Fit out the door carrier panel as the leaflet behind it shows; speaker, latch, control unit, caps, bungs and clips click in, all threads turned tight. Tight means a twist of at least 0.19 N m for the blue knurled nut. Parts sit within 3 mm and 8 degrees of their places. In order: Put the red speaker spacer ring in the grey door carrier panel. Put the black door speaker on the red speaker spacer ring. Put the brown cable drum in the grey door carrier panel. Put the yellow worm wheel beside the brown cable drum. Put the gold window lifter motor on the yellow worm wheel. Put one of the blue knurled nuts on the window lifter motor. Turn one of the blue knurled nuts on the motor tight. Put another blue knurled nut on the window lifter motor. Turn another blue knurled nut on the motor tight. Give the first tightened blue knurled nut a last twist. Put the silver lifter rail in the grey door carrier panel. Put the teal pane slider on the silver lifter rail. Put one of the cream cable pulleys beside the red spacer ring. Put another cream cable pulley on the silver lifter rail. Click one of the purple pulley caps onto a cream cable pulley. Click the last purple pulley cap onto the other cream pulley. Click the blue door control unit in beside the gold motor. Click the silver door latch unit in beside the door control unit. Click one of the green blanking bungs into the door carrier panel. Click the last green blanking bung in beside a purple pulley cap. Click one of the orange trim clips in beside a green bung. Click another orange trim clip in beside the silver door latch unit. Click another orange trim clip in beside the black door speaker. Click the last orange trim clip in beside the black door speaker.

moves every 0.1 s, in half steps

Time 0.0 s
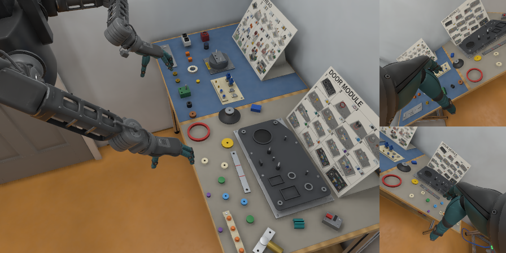C550 R468704385499600500596500527096t515488623i521606624m504606625r487607622e389587363 L450696486500600500404500472096t515512623i521394624m504394625r487393622e402654569

hold
B504500500
B515500500
B530500500
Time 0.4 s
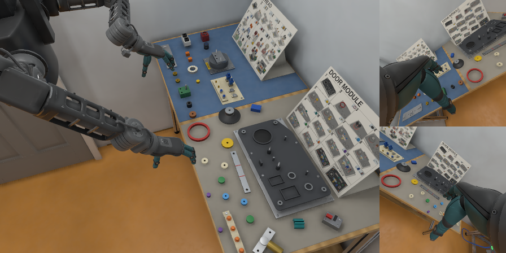C550 R471704386499600500596501527096t515488623i521606624m504606625r487607622e391587364 L453696487499600500404499472096t515512623i521394624m504394625r487393622e404654569

B544500500
B555500500
B561500500
B564500500
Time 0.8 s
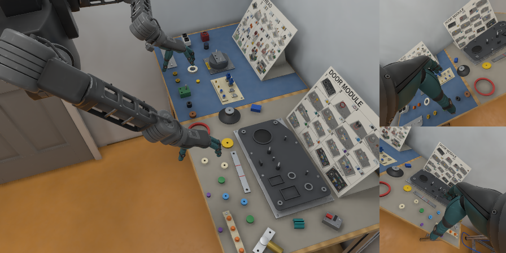C550 R493704392500600500596500527096t515488623i521606624m504606625r487607622e411587369 L475696494500600500404500472096t515512623i521394624m504394625r487393622e424654575

B562500500
B557500500
B547500500
B534500500
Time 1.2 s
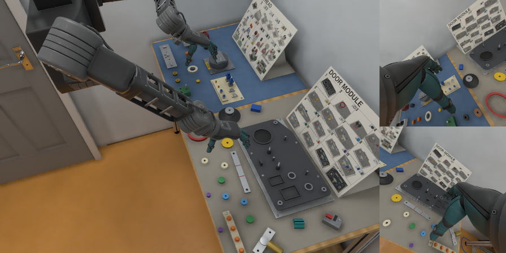C550 R515704399500600500596500527096t515488623i521606624m504606625r487607622e433587376 L497695500500600500404500472096t515512623i521394624m504394625r487393622e446654582

B518500500
hold
hold
hold
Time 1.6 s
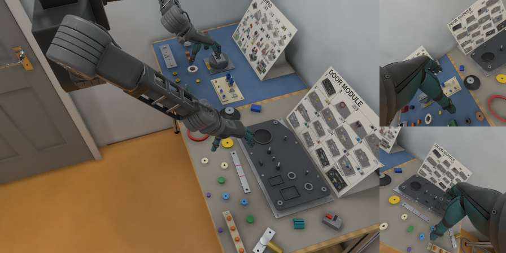C550 R517704399499600500596501527096t515488623i521606624m504606625r487607622e438587377 L499696501499600500404499472096t515512623i521394624m504394625r487393622e451654583

hold
hold
hold
L500502500
R500510500e500510500 L500510500e500510500
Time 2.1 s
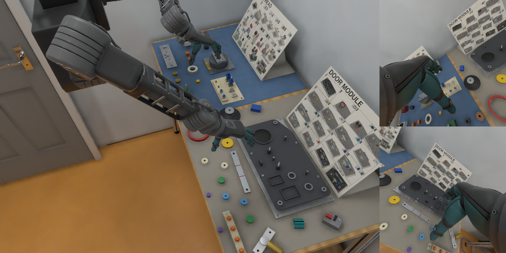C550 R517704399499600500596500527096t515488623i521606624m504606625r487607622e438587377 L499696501500600500404500472096t515512623i521394624m504394625r487393622e451654583

R500526500e500526500 L500526500e500526500
R500542500e500542498 L500542500e500542500
R500548500e500548498 L500548500e500546500
R500542500e500542504 L500542500e500544500
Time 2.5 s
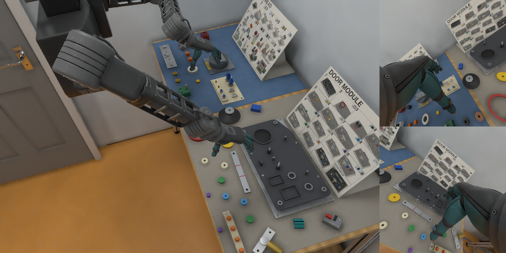C550 R517712399499600500596500527096t515488623i521606624m504606625r487607622e438595377 L499704501500600500404500472096t515512623i521394624m504394625r487393622e451661583

R500528500e498528506 L500528500e500530500
hold
R500502500
hold
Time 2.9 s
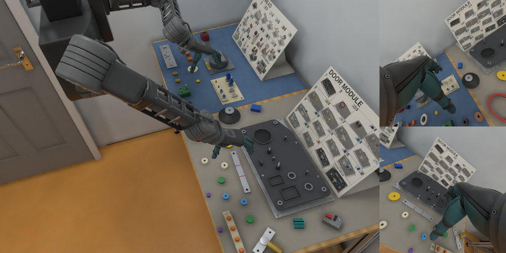C550 R517715399499600500596500527096t515488623i521606624m504606625r487607622e437598378 L499706501500600500404500472096t515512623i521394624m504394625r487393622e451665583

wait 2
Ri500501500
Rt500495498i500507497m500503498r500501499
Rt499487494i500513493m500511494r500507496
Rt499481488i500520487m500517489r500511493
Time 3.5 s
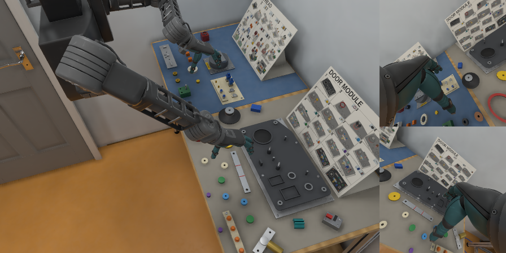C550 R517715399499600500596500527096t515483621i521610623m504610623r487608620e438598377 L499707501500600500404500472096t515512623i521394624m504394625r487393622e451665583

Rt500481486i500519485m500517487r500519487
Rt500488489i500513489m500511491
Rt500494494i500507493m500509493
Rr500507494
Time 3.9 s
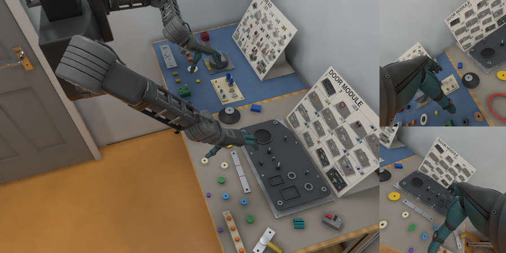C550 R517715399499600500596500527096t515465608i521628609m504626611r487626609e438598377 L499707501500600500404500472096t515512623i521394624m504394625r487393622e451665583

Rt500499498
hold
R500502502
R500508506500498500500
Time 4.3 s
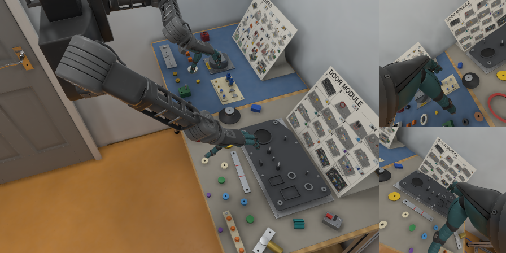C550 R517715399499600500596500527096t515464606i521630607m504630608r487631604e438598377 L499707501500600500404500472096t515512623i521394624m504394625r487393622e451665583

R501514512500496500500
R499520518498494500500
R497526524498492500500
R498530530500490500500
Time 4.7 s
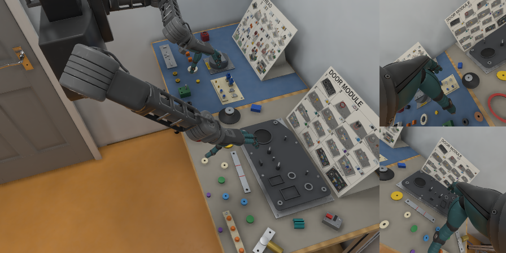C550 R517718402499600500595501530096t515464606i521630607m504630608r487631604e439602374 L499707501500600500404500472096t515512623i521394624m504394625r487393622e451665583

R498534536500490500500e508548463
R496536540498488498500e508558459
R495538546498486498500e508566457
R495536550498486498500e510572459
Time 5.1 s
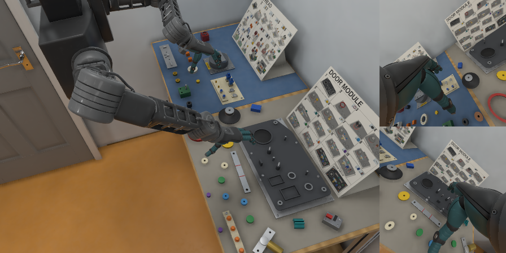C550 R516726411500600498592501539096t515464606i521630607m504630608r487631604e441613367 L499707501500600500404500472096t515512623i521394624m504394625r487393622e451665583

R493536556498486500500e508580459
R489536559498484500500e506588462
R488534561500484498500e504594466
R488528563500484498500e502598470
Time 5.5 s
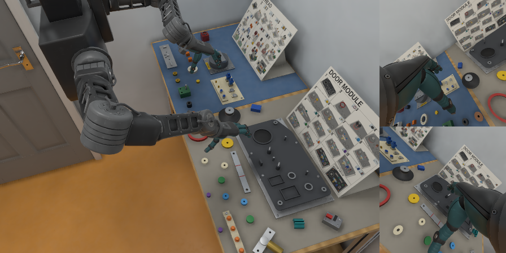C550 R514733423500600497587501549096t515464606i521630607m504630608r487631604e443631359 L499707501500600500404500472096t515512623i521394624m504394625r487393622e451665583

R488522563500484498500e498604474
R488518561498482500500e495612480
R487512559498482498500e493610488 Le500504498
R485510557500484500500
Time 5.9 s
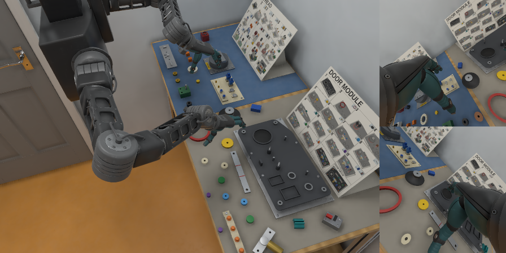C550 R512737435501600497580501559096t515464606i521630607m504630608r487631604e442653355 L499707501500600500404500472096t515512623i521394624m504394625r487393622e451666583

R483504551500484500500
R483504549500484500500e484606509
R482498543500484500500e481604515
R482498537500484500500e477604521
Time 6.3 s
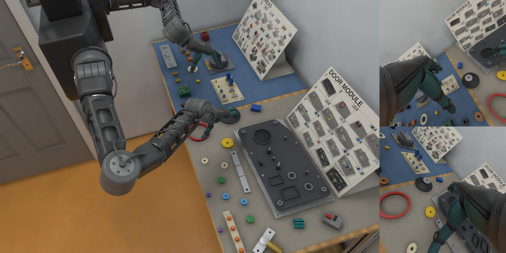C550 R508737445502600497573501568096t515464606i521630607m504630608r487631604e439674356 L499707501500600500404500472096t515512623i521394624m504394625r487393622e451666583

R482498533500486500500e475596525
R484496529502486502500e476588529
R483494525502486502500e476580533
R483494519502488502500e474574534
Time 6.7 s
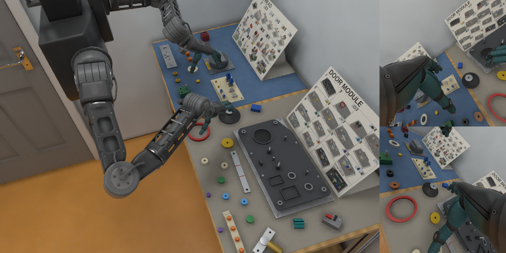C550 R505736452501600498566501576096t515464606i521630607m504630608r487631604e434693362 L499707501500600500404500472096t515512623i521394624m504394625r487393622e451666583

R483494515502488502500e476566533
R485496513502490502500e478558533
R487496511500490502500e482550533
R488496509500492502500e484540529
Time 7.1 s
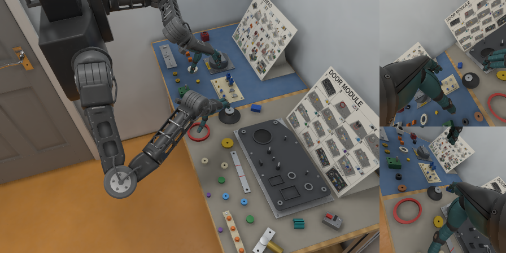C550 R501735454500600499560500580096t515464606i521630607m504630608r487631604e429705369 L499707501500600500404500472096t515512623i521394624m504394625r487393622e451666583

R490496507502492502500e485532525
R492498504e487526519
R494500502500496500500e491520515
R496500502e494512508
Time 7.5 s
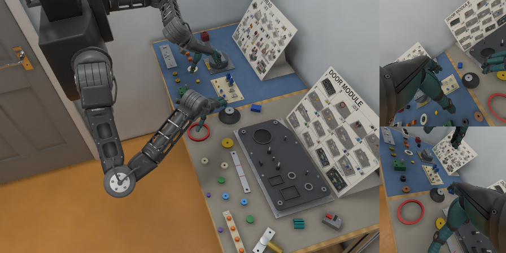C550 R500735456500600500556500583096t515464606i521630607m504630608r487631604e427710373 L499707501500600500404500472096t515512623i521394624m504394625r487393622e451666583

R498498500
hold
hold
hold
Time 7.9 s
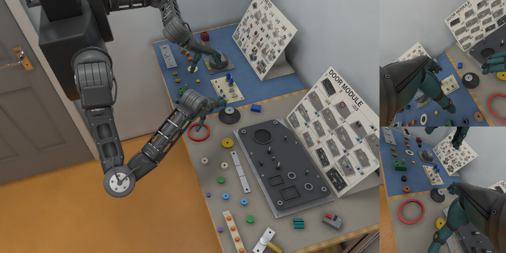C550 R499735456500600500556500583096t515464606i521630607m504630608r487631604e426711374 L499707501500600500404500472096t515512623i521394624m504394625r487393622e451666583

R493524510t500506506i500489508m500490508r500490508
R481552521t500512510i500487510m500487510r500488510
R470578532i500487510m500487510r500488510
R464592536t501508507i500496504m500495504r500495504
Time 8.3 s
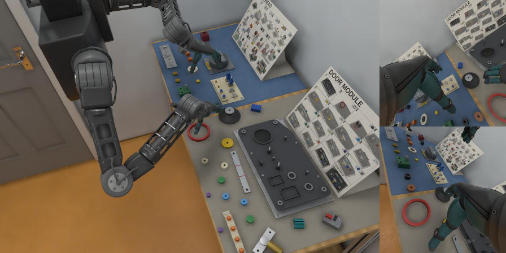C550 R495746460500600500556500583096t515474615i521617617m504618619r487619614e423713375 L499707501500600500404500472096t515512623i521394624m504394625r487393622e451666583

R464598538t501505504i500497503m500496503r500495503
R464594538t500501501i500497501m500498500r500497502e458530531
R470576532502500500500t500507502i500489504m500493502
R479556523t500498498i500499500m500499500
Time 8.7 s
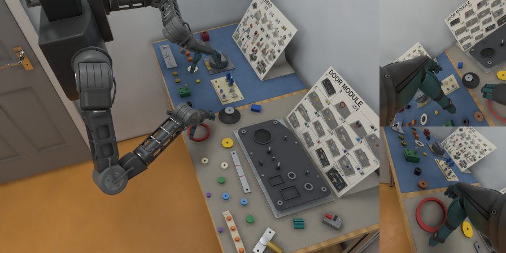C550 R489763467499600501556500583096t515480618i521610620m504613620r487616616e415719381 L499707501500600500404500472096t515512623i521394624m504394625r487393622e451666583

R491532511t500501501m500502500
Rt500509503i500497501m500499501
R500500500t500498499i500502499m500501500
Rt500501500i500501500m500499500
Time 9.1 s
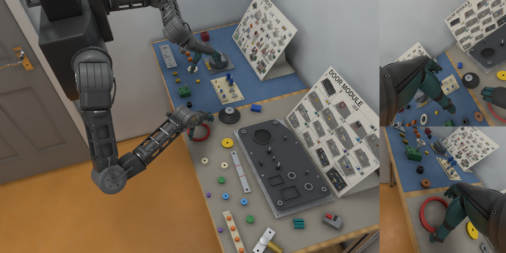C550 R488766468500600501556499583096t515482619i521612620m504614621r487616616e414720382 L499707501500600500404500472096t515512623i521394624m504394625r487393622e451666583

Rt500495497i500504498m500502499
Rt500498499
R498504500t501498499m500501500
R498512500t500499500i500501500
R496518502t500504502i500498502m500496503r500495503
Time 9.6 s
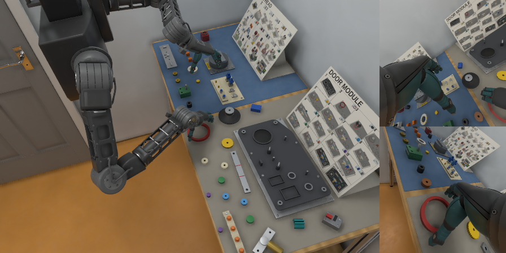C550 R488767468500600501556499583096t516479618i521615619m504615620r487616616e413720382 L499707501500600500404500472096t515512623i521394624m504394625r487393622e451666583

R496520502i500497502m500495503
R498514502t500504502i500495503m500495503r500495503
Ri500495503m500495503r500495503
R500502500t500501501i500496503m500495503r500495502
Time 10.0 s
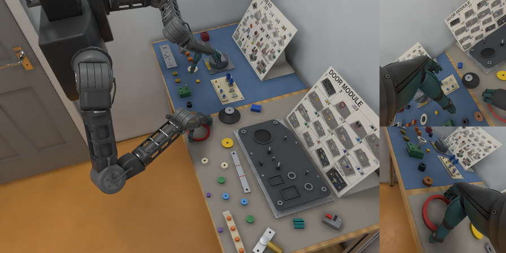C550 R487769468500600501556499583096t515483620i521610622m504609624r488609621e413720383 L499707501500600500404500472096t515512623i521394624m504394625r487393622e451666583

Rt500502502i500495503m500495502r500495502
Rt500503502i500494502m500494500r500495501
Rt500504502i500494502m500495500r500494500
Rt500505502m500495500
Rt500504502i500493501m500494500r500496500
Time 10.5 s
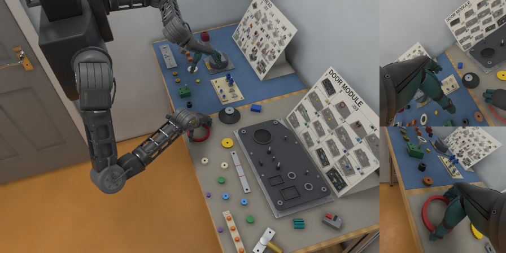C550 R487770468500600501556499583096t515486622i521603625m504602625r488601622e413720383 L499707501500600500404500472096t515512623i521394624m504394625r487393622e451666583

Rt500499500i500498501r500495500
Rt500505501i500496501m500499500
Rt500516504i500494502m500499501
Rt500524505i500488503m500497501
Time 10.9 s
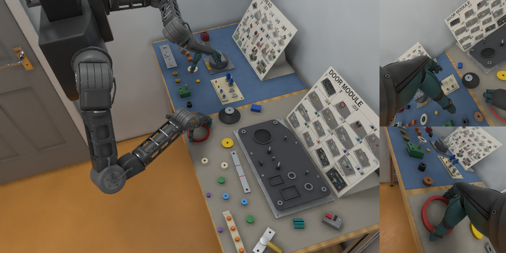C550 R487770468500600501556500583096t515487622i521601625m504600625r488596622e413720383 L499707501500600500404500472096t515512623i521394624m504394625r487393622e451666583

R500496500t500524504i500487502m500494500
R504478500t501525505i500482502m500489500r500496500
R512456497
R536436492
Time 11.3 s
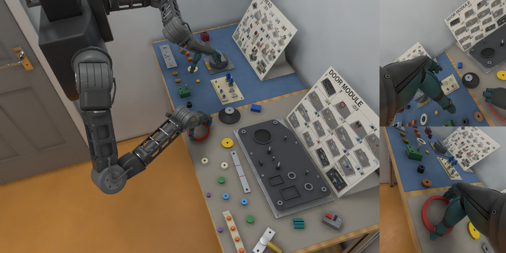C550 R488765468500600501556499583096t515488623i521600625m504599625r488594621e414720382 L499707501500600500404500472096t515512623i521394624m504394625r487393622e451666583

R559430487t501526505i499486502r500497500
R585442481e569498508
R603460476e575498516
R611480473e575496522
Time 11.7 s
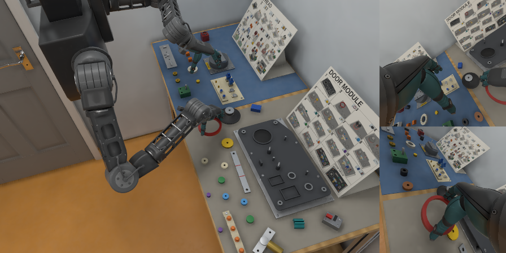C550 R503754465500600501556500583096t516487623i521600625m504599625r487593621e427719383 L499707501500600500404500472096t515512623i521394624m504394625r487393622e451666583

R615490473e576494524
R615500473e574494530
R615502473e572492534
R615504471
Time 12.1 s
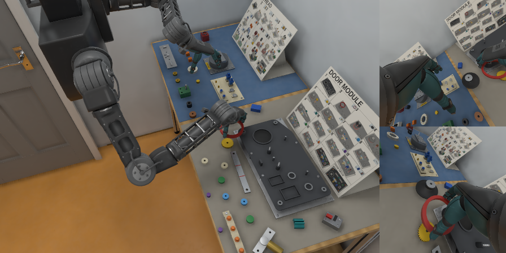C550 R524753460499600501556500583096t516487623i521600625m504599625r487593621e442717389 L499707501500600500404500472096t515512623i521394624m504394625r487393622e451666583

R615504471
R611508473t499526505r500497500
R605512476
R583516481
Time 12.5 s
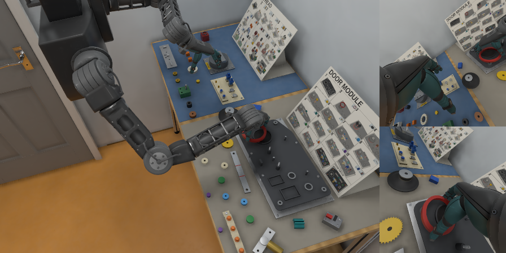C550 R550755454499600501555500583096t515487623i521600625m504599625r487593621e457713397 L499707501500600500404500472096t515512623i521394624m504394625r487393622e451666583

R555518487
R526514494
R508508498
hold
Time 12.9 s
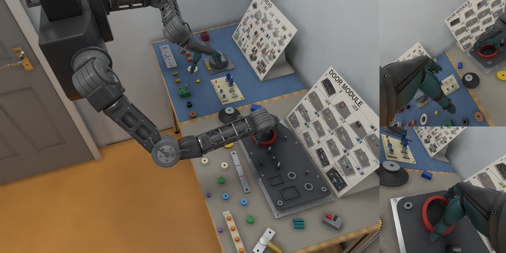C550 R557757452500600501556500583096t515487623i521600625m504599625r487593621e462712401 L499707501500600500404500472096t515512623i521394624m504394625r487393622e451666583

hold
hold
hold
R498502502496500500500
R498506504494498502500
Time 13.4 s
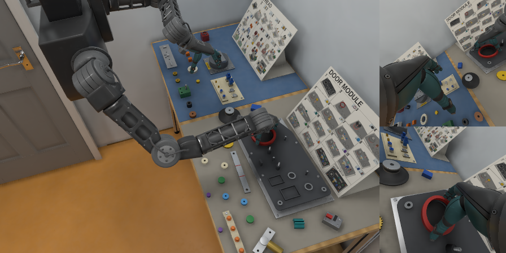C550 R557758452500600499556501583096t515487623i521600625m504599625r487593621e462712401 L499707501500600500404500472096t515512623i521394624m504394625r487393622e451666583

R498508506
R498508504t499525505
R498510500
R500512500
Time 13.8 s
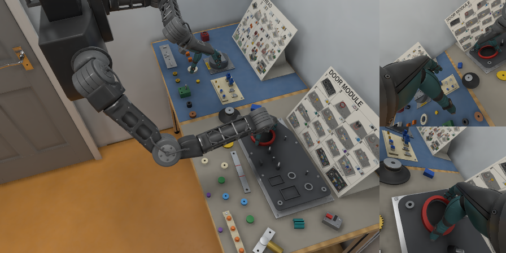C550 R557760453499600498555502584096t515487623i521600625m504599625r487593621e462712402 L499707501500600500404500472096t515512623i521394624m504394625r487393622e451666583

R500508500
hold
hold
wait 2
Rt499519504i500490501m500494500r501498500
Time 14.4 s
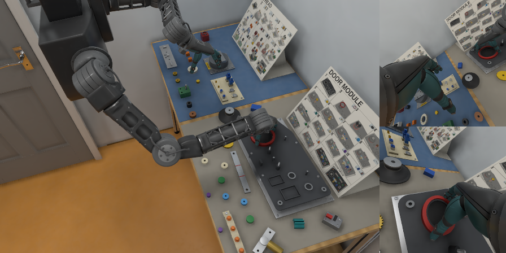C550 R557760453499600498555502584096t515487623i521600625m504599625r487593621e462712402 L499707501500600500404500472096t515512623i521394624m504394625r487393622e451666583

R500498500t500506502i500497501m500498500r500499500
Rt500499500i500501500m500501500r500501500
R500496500t500497499i500503500m500503500r500503500
R500484500t500495498i500504499m500505500r500506500
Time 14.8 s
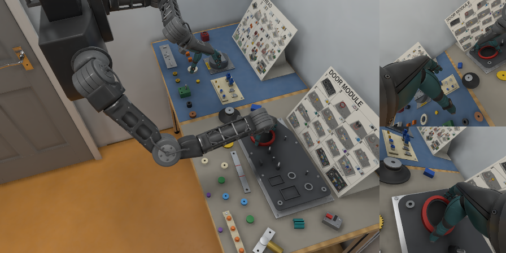C550 R557760453499600498555502584096t515485622i521602625m504601625r487595621e462712402 L499707501500600500404500472096t515512623i521394624m504394625r487393622e451666583

R502472500t500492495i500511495m500513497r500519497
R502466500t500497498i500509496m500510497r500516497
R500468500t500501500i500506498m500506498r500511498
R500480500t502503502i500501500
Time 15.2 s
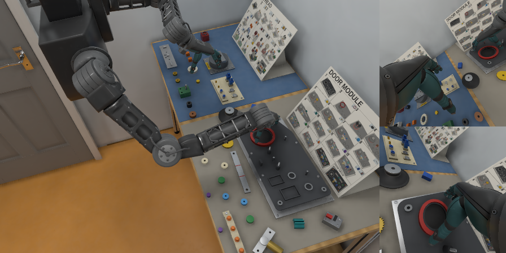C550 R557753453499600498555502584096t515481620i521612621m504612622r487612619e463711401 L499707501500600500404500472096t515512623i521394624m504394625r487393622e451666583

R500492500t502502501
Rt501501500
Rt499501500
hold
Ri501499500r500498500
Rt499502501i501498501m501499501r500477502
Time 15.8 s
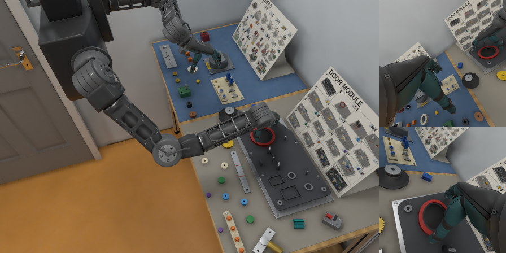C550 R557753453499600498555502584096t516483621i521610622m504611623r487611619e463710401 L499707501500600500404500472096t515512623i521394624m504394625r487393622e451666583

Rt499504502i502496502m502497502r501445489
Rt500505502i502496502m502495502r502433459
Rt500504502m502496502r503452450
Rt500502501
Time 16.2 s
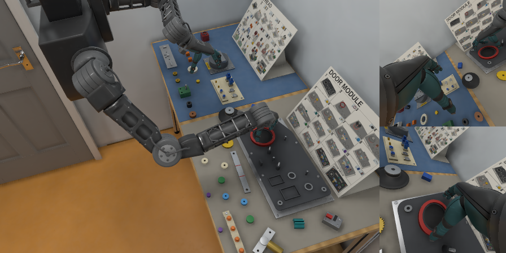C550 R557753453499600498555502584096t515487623i523606624m506607625r489542585e463710401 L499707501500600500404500472096t515512623i521394624m504394625r487393622e451666583

hold
Rr500500494
Rr500501495
Le496534496
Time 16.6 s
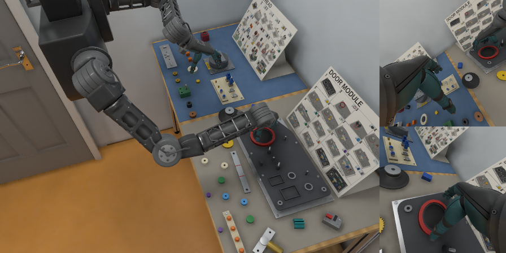C550 R557753453499600498555502584096t515488623i524606624m507607625r490539568e463710401 L499707501500600500404500472096t515512623i521394624m504394625r487393622e451666583

L500500498e491566488
R500500498 Le487586481
Le485584475
Le480584471
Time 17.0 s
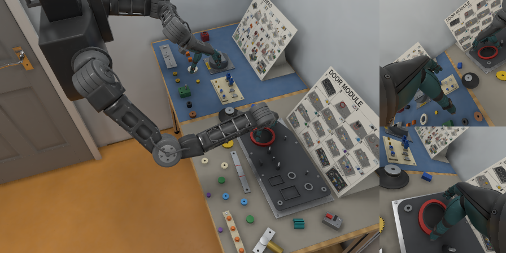C550 R557753453499600498555502584096t515488623i524606624m507607625r490540566e463711401 L499707501499600500404499472096t515512623i521394624m504394625r487393622e448681580

L500500500e478578465
Le476576461
L500500498502500498500e473572457
Le471568454
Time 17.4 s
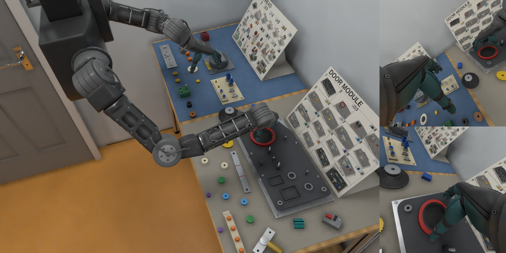C550 R557753453499600498555502584096t515488623i524606624m507607625r490540566e463711401 L499707501499600500404499472096t515512623i521394624m504394625r487393622e443696572

Le471562450
Le469560446
Le475542457
hold
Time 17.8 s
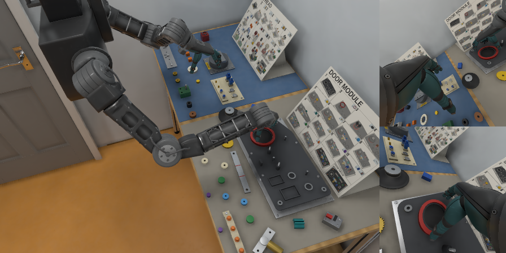C550 R557753453499600498555502584096t515488623i524606624m507607625r490540566e463711401 L499707501499600500404499472096t515512623i521394624m504394625r487393622e438708562

hold
hold
hold
R485502517t500503501i500495502m500496500 L489500525500502500500e498494536
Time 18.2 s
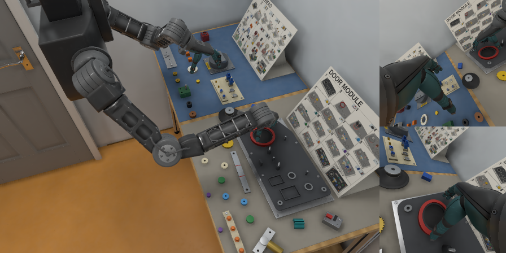C550 R557753453499600498555502584096t515488623i524606624m507607625r490540566e463710401 L499707501500600500404500472096t515512623i521394624m504394625r487393622e437708561

R468504536t500512502i500483502m500488500 L479500553500504500500e490488575
R449506559t500512501i500484501 L467502584500506500500e472494596
R442508570502500500500t500513501m500488500 L458504597500508500500e451506595
R436508574t500509499i500492499m500488500 L454506601500508500500e437514594
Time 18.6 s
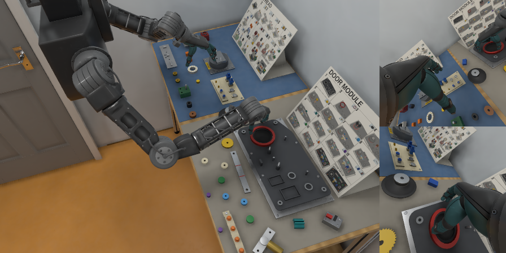C550 R548754463499600498555502583077t515500625i523589625m507594625r490540566e458714401 L493707515500600500403500476096t515512623i521394624m504394625r487393622e432707578

R432508576t500510500i500495500m500488500 L454504605500508502500
R432508578502500500500t500504500i500495500m500495500 L456504607500508502500
R434508576t500505500i500497500m500496500 L458504607500508502500
R436508574m500499500 L456506605500506500500
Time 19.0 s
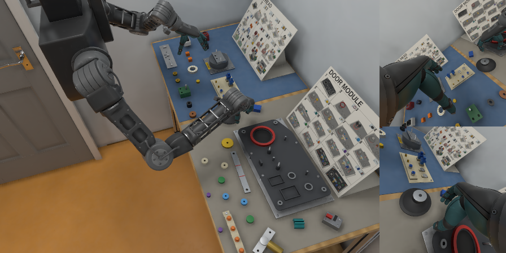C550 R535756478499600499555501583061t515508625i523583625m506584625r490540566e453720403 L484708537500600500402500482096t515512623i521394624m504394625r487393622e416709596

R440506568t500510499i500495500m500495499r500500498 L456506605500506500500
R453506555502500500500t500502500i500498500m500498500r499500500 L456504605500508500500
R466504540i500501500m500499500r500500501 L456504605500508502500
R481502521i500502500m500502500r500500501 L456506605500508502500
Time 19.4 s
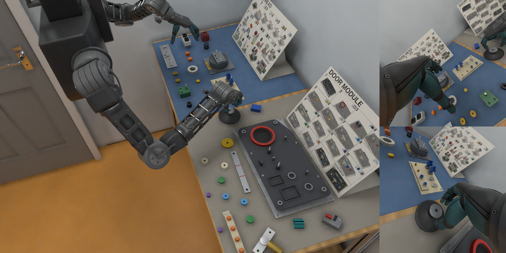C550 R525757490500600500555500583053t515513624i523581625m506581625r490540566e449723407 L475709558500600499401500487096t515512623i521394624m504394625r487393622e393704612

Rm500501500 L458506605500506500500
L460504597500506500500
L463504586500506500500
L469504580502506500500e405444516
